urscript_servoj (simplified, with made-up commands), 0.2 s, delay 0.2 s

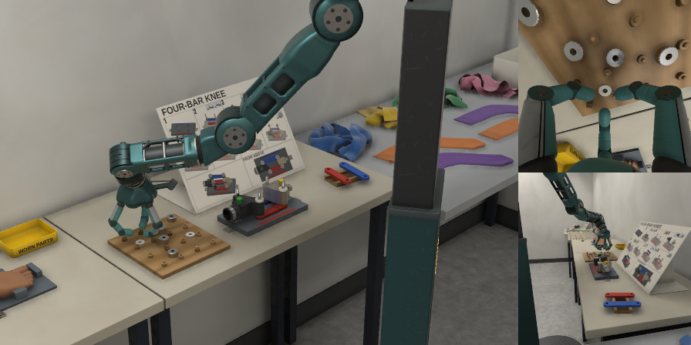R joints -15 34 49 -39 -90 -78, 541 53 39, 0 0 -100, -9 100 0, 33, tips 0 -25 136, 21 12 136, -21 12 136. Torso joints 811. Base. Camera -185 1736 1052, 22 -88 -42, -97 -24 -1
servoj([-0.2660, 0.5858, 0.8465, -0.6878, -1.5788, -1.3532])
rq_move(199)
set_thumb([0.000, -0.025, 0.136])
set_index([0.021, 0.012, 0.136])
set_middle([-0.021, 0.012, 0.136])
set_torso([0.811])
set_base([0.000, 0.000, 0.0000])

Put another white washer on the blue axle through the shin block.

servoj([-0.2664, 0.6016, 0.7865, -0.6881, -1.5440, -1.3241])
set_index([0.022, 0.012, 0.136])
set_middle([-0.021, 0.011, 0.136])
